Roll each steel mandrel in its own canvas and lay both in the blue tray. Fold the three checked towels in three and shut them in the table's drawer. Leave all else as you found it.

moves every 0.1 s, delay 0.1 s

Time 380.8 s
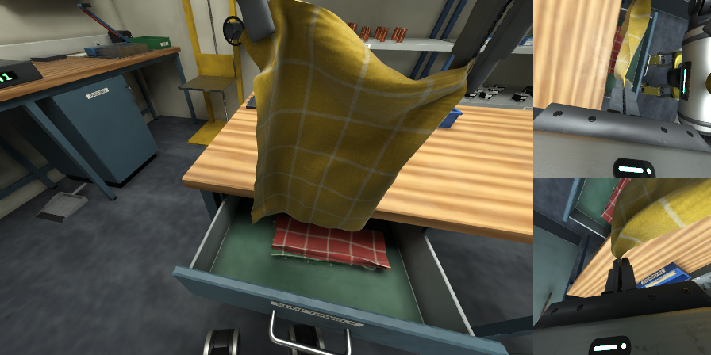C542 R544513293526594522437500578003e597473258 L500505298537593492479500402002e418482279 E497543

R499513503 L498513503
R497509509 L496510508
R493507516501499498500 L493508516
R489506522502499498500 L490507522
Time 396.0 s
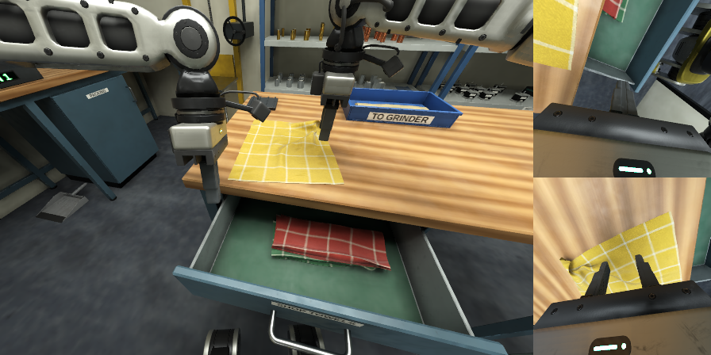C542 R534552343500600500477500403046e588504296 L478559299501594466504466406000e411501288 E497543

L501500499
hold
R500500500 L500500500
hold
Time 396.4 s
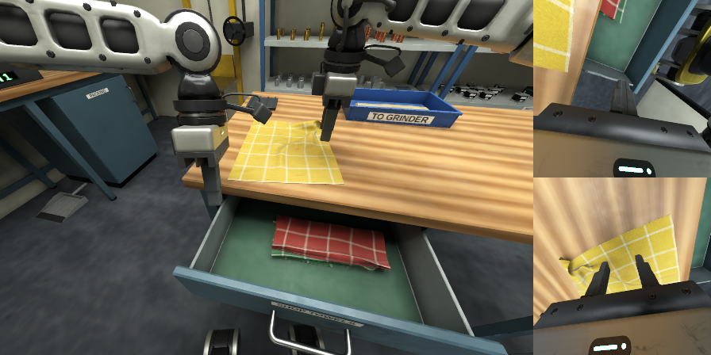C542 R534552343500600500478500402046e588504296 L478560298501594466504466406000e412501289 E497543

B497500495
B490500482
B480501464
L501499499500500500500 B472501449
R502499499 B467502441
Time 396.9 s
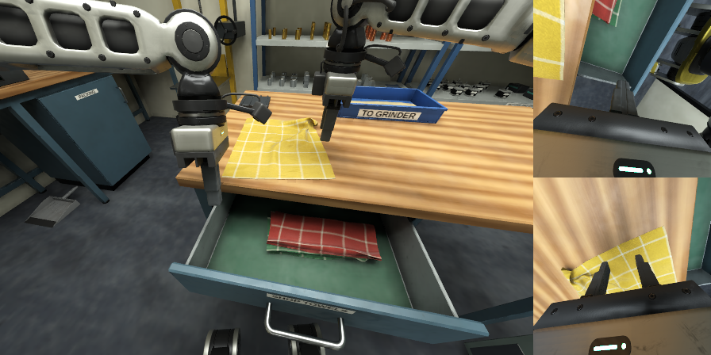C542 R534552343500600500478500402046e588504295 L478560298502594466504466406000e412501288 E497543

L501500500 B467502441
R500500499 B471501448
B479501462
R499501501 B490500480
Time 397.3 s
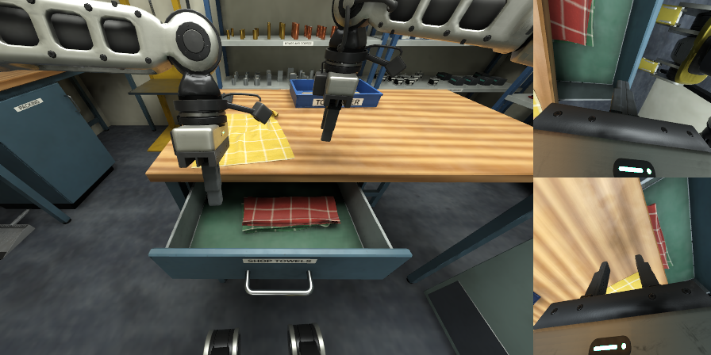C542 R535552343500600500478500402046e589504296 L479560298501594466504466406000e412501289 E497543

hold
R498501502 L499500501
L499500500
hold
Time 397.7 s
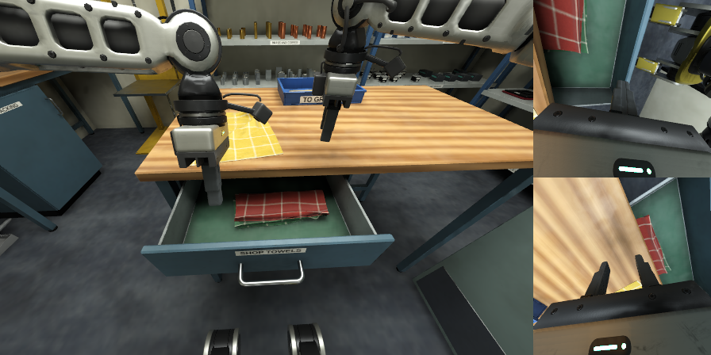C542 R534552343500600500478500402046e588504295 L479560298501594466504466406000e412501288 E497543

hold
L500505500
L500511499
L501520498
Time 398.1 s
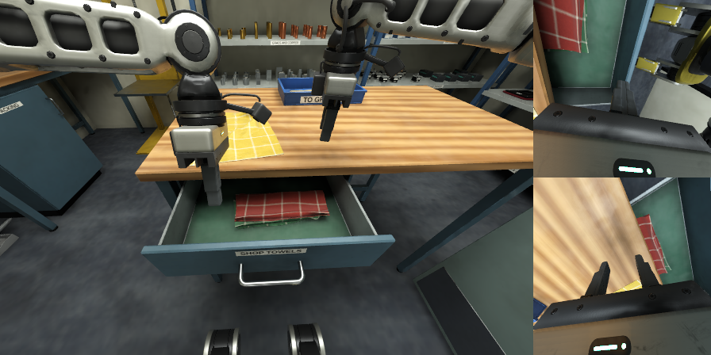C542 R534552343500600500478500402046e588504296 L478561298502594466504466406000e411502289 E497543

L501526498
L501529497
L501530497e502510505
L501527496
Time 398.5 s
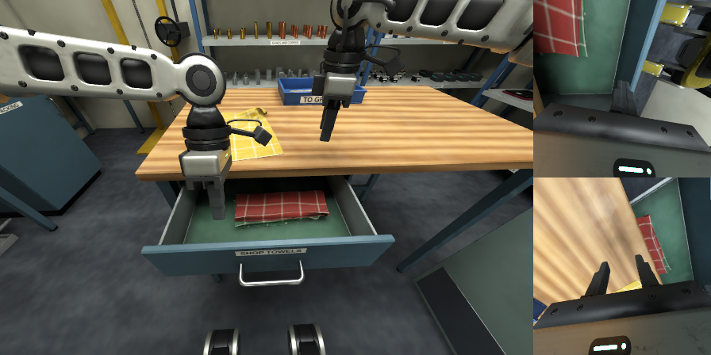C542 R534552343500600500478500402046e588504296 L479570297501594466504466406000e411507291 E497543

L501521496
L501515495
L501511493
L501507492
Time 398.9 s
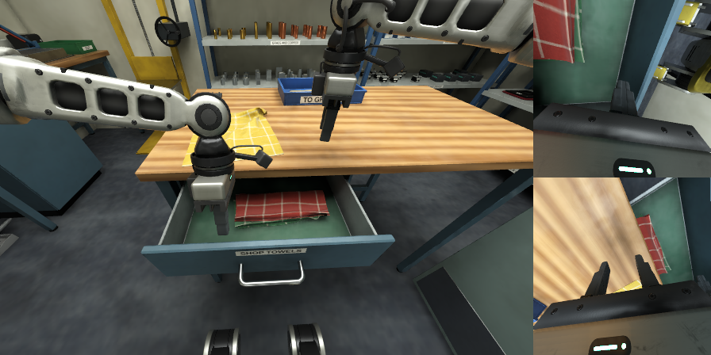C542 R534552343500600500478500402046e588504296 L479581295501594466504466406000e412510293 E497543

L501505491
L501503490
L501501488
L501500487499499500500
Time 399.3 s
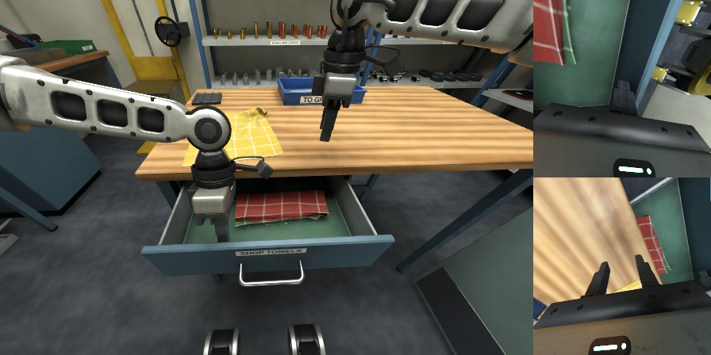C542 R534552343500600500478500402046e588504296 L480583291501594466504466406000e412511293 E497543

L501499482498500500500
L501499480e499496498
L501499479498500500500e501497499
L501499479e500498499
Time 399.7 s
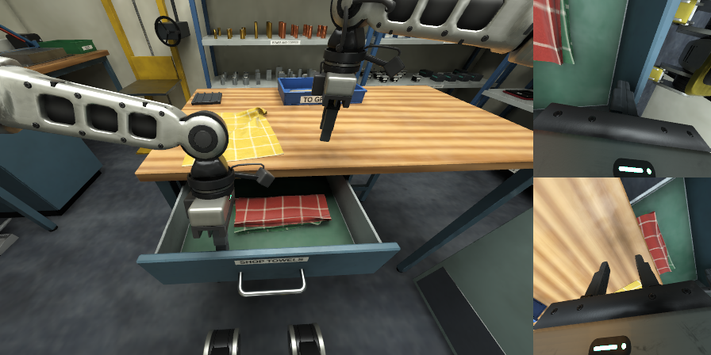C542 R534552343500600500478500402046e588504296 L480583286502594466505466406000e411510292 E497543

L501499479497500500500e500499500
L501499480e500499500
L501499481
L501499483498500500500
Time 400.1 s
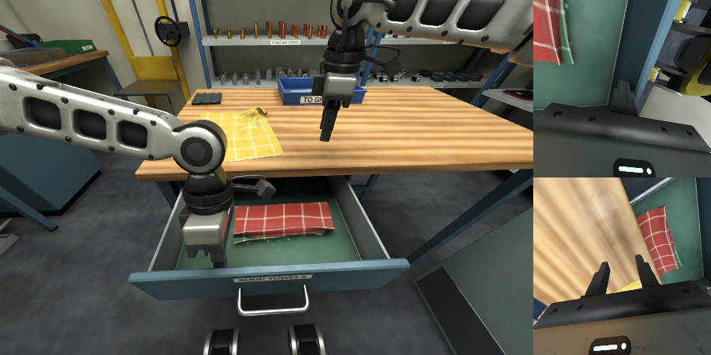C542 R534552343500600500478500402046e588504296 L480583279502594465505465406000e411509291 E497543

L501499486497500500500
L501499489
L501499491
hold
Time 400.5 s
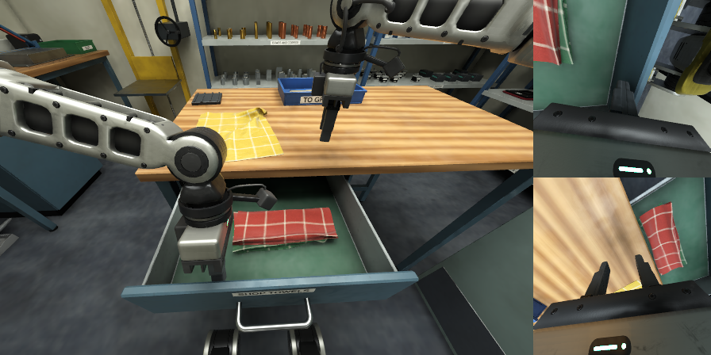C542 R534552343500600500478500402046e588504296 L481583274502593464505464407000e411509291 E497543

hold
hold
R499500500 L501496499499500500500
R499500500500499500500 L500493502500500500510
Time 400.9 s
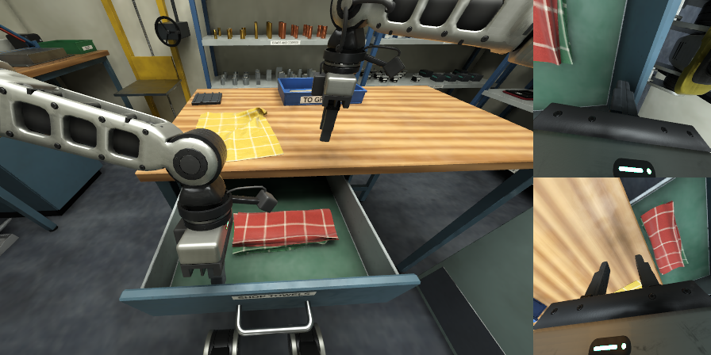C542 R534552343500600500478500402046e588504296 L481583274502593464505464407000e411509292 E497543

R497500501500498500500 L500489507501500500508
R496500502500497500500 L499487512502500500511
R494501503500497500500 L498481515504500500500
R494501504500497500500 L496473518505500500518e495484490
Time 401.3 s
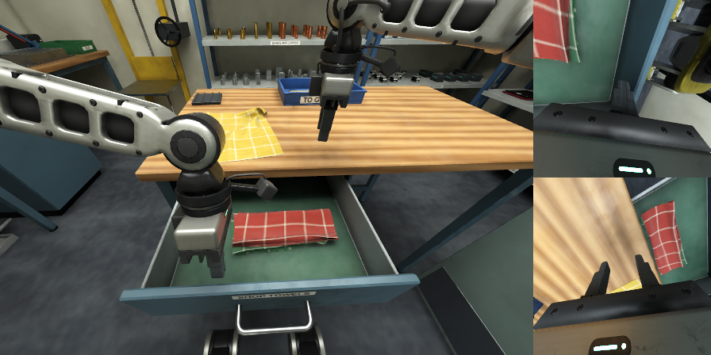C542 R533552344500600500482500402046e587504296 L480578277501594466505466406000e411507291 E497543

R493501504500496500500 L494467522506500500500e494481487
R492501504500495500503 L492464525506500500507
R491501505500495500500 L490467527507500500500
R490501505500495500500 L489474529507500501507
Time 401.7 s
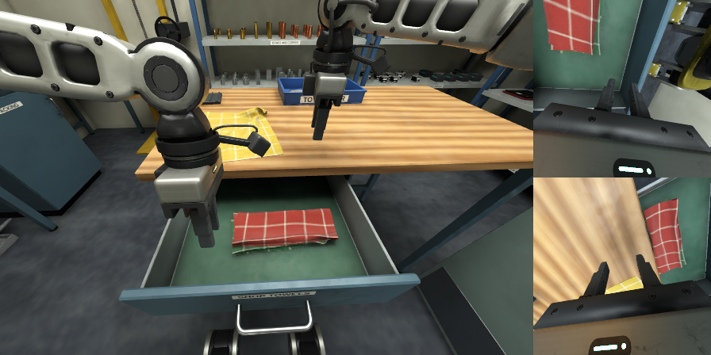C542 R530552346500600500488500401049e584504298 L477563287502597475505474403025e407500286 E497543

R489502507500495500500 L487483533506500501500
R486502509500494500500 L485490537506499501507e496498496
R482503512500493500500 L482494541506499501500e495500497
R479503514500492500500 L479495544506498501507e496502498
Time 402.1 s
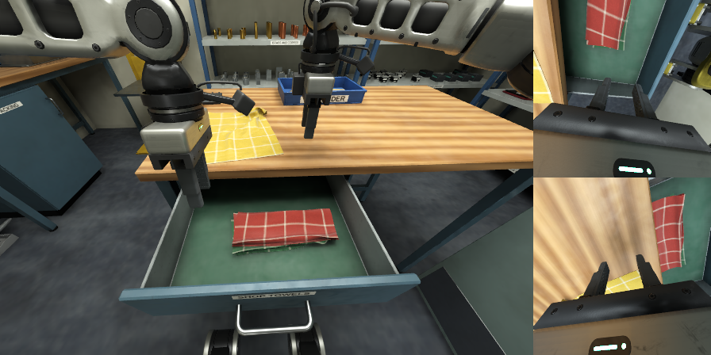C542 R523553350500600500498500400049e576506301 L470556304501599485506485401039e404499283 E497543

R477504515500491500500 L478496546506498500500e497504500
R477504516500491500500 L479497546506498501500e500504502
R480504515500492500500 L481498543505498501500e503504505
R482504514501494500500 L483499541504498501500e505504506
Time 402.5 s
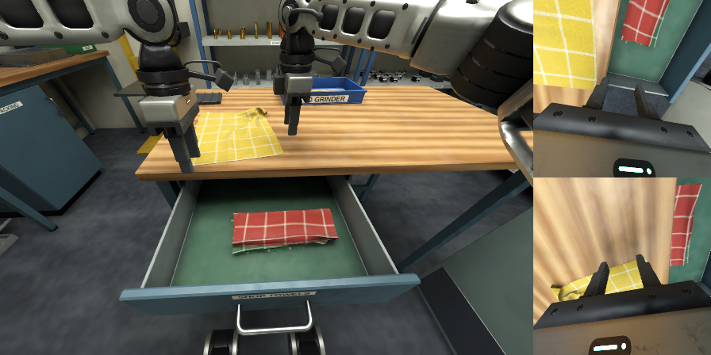C542 R513555356500600499511499401049e563508305 L461555324500600492509492401046e404500283 E497543

R484504512501495500500 L486501539504498500500e507505508
R486506511500495500500 L488504538503498500503e510505509
R487507511500496500500 L489506538503499500500
R488507511500497501500 L489508537503499501500
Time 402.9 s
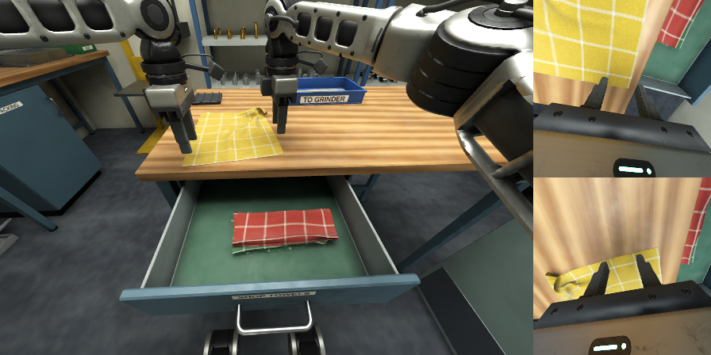C542 R508557361500600500517499401049e555510306 L456556338501600496512496401049e407502286 E497543

R489506510500497500500 L490509534503499501500
R491505509501497500500 L492509530502499500500
R493504506501498500500 L494507522
R496503504 L497505514501499500500
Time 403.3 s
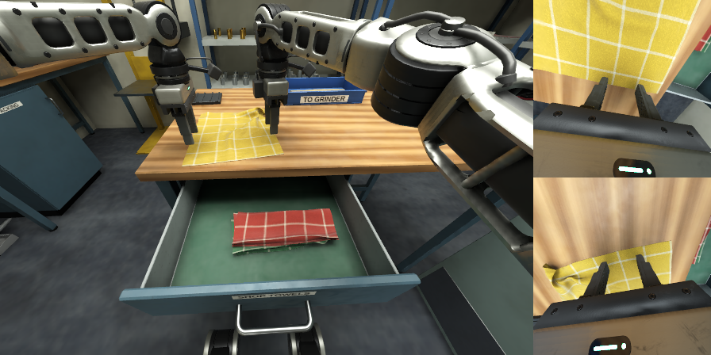C542 R503560365500600500521500402049e545513306 L452559352500600499513499401049e413506291 E497543

R498501502500499500500 L498502507
hold
R500500500 L500500500
hold
hold
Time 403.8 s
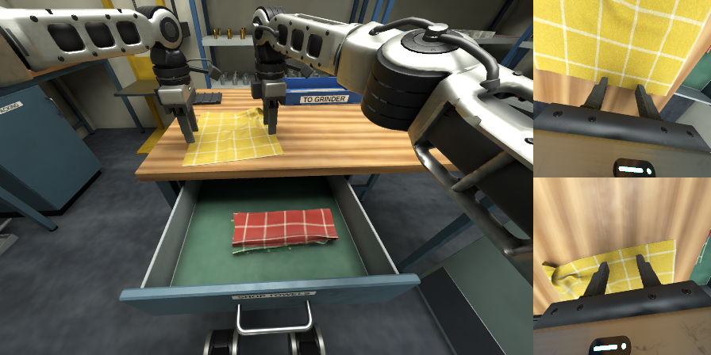C542 R502560365500600500523500403049e541514305 L451560355500600500514500401049e415508293 E497543

R500502500 L500502500
R500505500 L500504500
R500508500 L501508500
R500509500 L501509501
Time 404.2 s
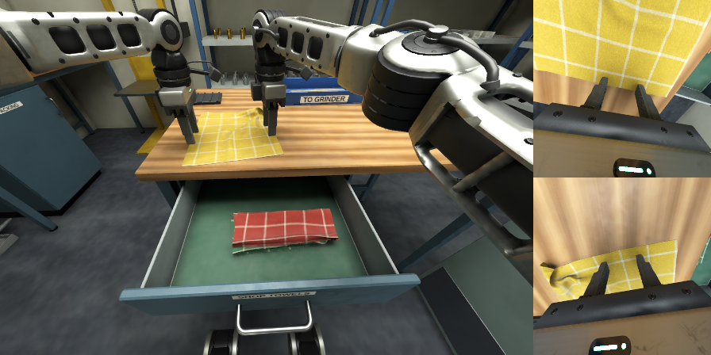C542 R502562365500600500522500403049e542515306 L451561355500600500514500401049e415508293 E497543

R500508500 L501508501
R500506500 L500506500
R500503500
L500501500
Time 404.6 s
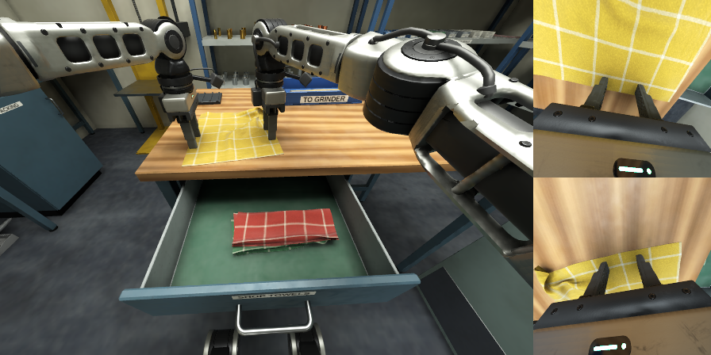C542 R502565365500600500522500403049e543516306 L452565355500600500514500401049e414510293 E497543

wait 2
R500500500
R500502500 L500502500
R500503500 L500503500
R500504500 L500504500
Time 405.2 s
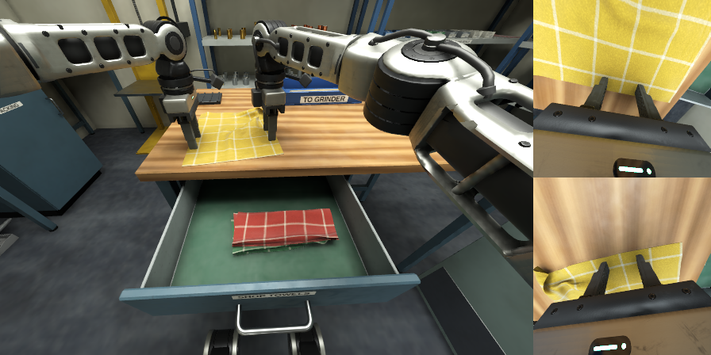C542 R502565365500600500522500403049e543516306 L452565355500600500514500401049e414510294 E497543

R500504500500500500497 L500504500500500500497
R500505500
R500505500500500500497 L499504500500500500496
hold
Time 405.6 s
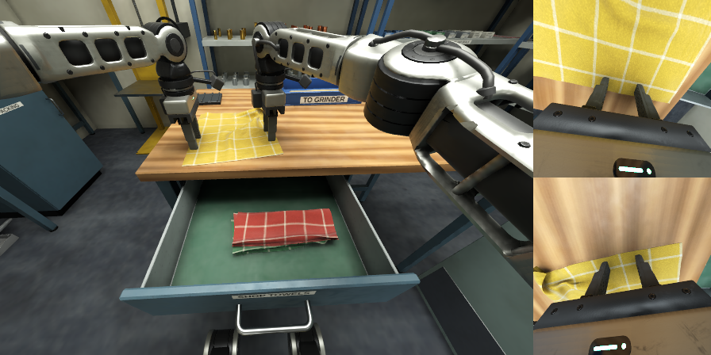C542 R502565366500600500522500403042e544516307 L452565355500600500514500401042e414510294 E497543

R500504501
hold
R500504501500500500497
R500503501500500500496
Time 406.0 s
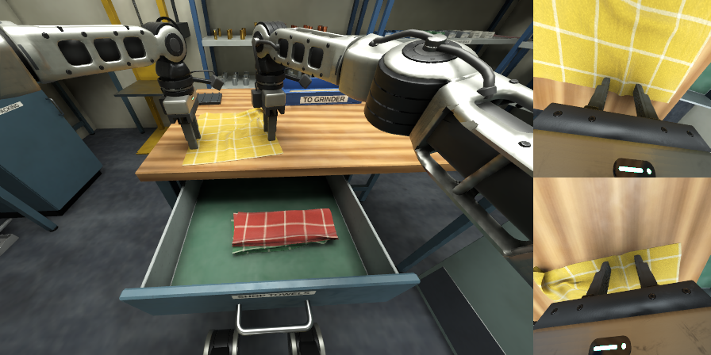C542 R502565366500600500522500403040e543516307 L452565355500600500514500401042e414510294 E497543

R500503501500500500497 L500504501500500500494
hold
R500503501500500500497
hold
